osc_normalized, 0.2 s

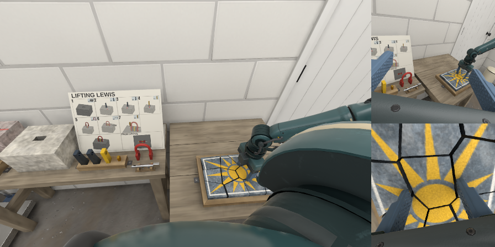R 251 -428 812, 0 1 -100, -95 33 0, 65. L 343 265 1223, 36 -93 -9, -93 -37 3, 110. Base. Head -32 42. Camera 100 -44 1374, 63 -39 -67, -53 -85 0

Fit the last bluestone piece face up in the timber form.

[0.002, 0.002, -0.001, 0.000, 0.000, 0.000, -0.32, 0.000, 0.000, 0.000, 0.000, 0.000, 0.000, -1.00, 0.000, 0.000, 0.000, 0.000, 0.000]
